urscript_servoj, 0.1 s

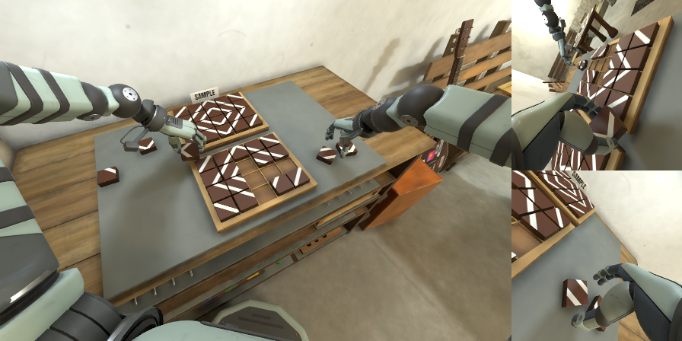R joints 124 30 51 89 39 -8 -51, 606 -145 78, -1 0 -100, 91 42 -1, 65, tips 13 0 105, 20 78 105, 5 78 105, -8 34 55. L joints 147 29 -8 98 -25 -37 -82, 513 271 84, 13 2 -99, -31 95 -2, 45, tips 13 -9 105, 20 -67 106, 5 -67 105, -9 -36 48. Torso joints 636. Base. Camera 129 14 522, 61 10 -79, 17 -99 0
servoj([2.1577, 0.5321, 0.8979, 1.5491, 0.6736, -0.1398, -0.8860]) # right
rq_move(50) # right
set_thumb([0.013, 0.000, 0.105]) # right
set_index([0.020, 0.078, 0.105]) # right
set_middle([0.005, 0.078, 0.105]) # right
set_ring([-0.008, 0.034, 0.055]) # right
servoj([2.5736, 0.5020, -0.1434, 1.7138, -0.4380, -0.6510, -1.4268]) # left
rq_move(113) # left
set_thumb([0.013, -0.009, 0.105]) # left
set_index([0.020, -0.067, 0.106]) # left
set_middle([0.005, -0.067, 0.105]) # left
set_ring([-0.009, -0.036, 0.048]) # left
set_torso([0.636])
set_base([0.000, 0.000, 0.0000])

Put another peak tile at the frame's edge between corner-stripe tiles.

servoj([2.1099, 0.5216, 0.8563, 1.3810, 0.6366, -0.2039, -0.9448]) # right
servoj([2.4896, 0.4107, -0.0662, 1.6364, -0.5123, -0.7860, -1.5427]) # left
rq_move(160) # left
set_thumb([0.014, -0.026, 0.103]) # left
set_index([0.020, -0.057, 0.105]) # left
set_middle([0.006, -0.057, 0.103]) # left
set_ring([-0.009, -0.035, 0.048]) # left
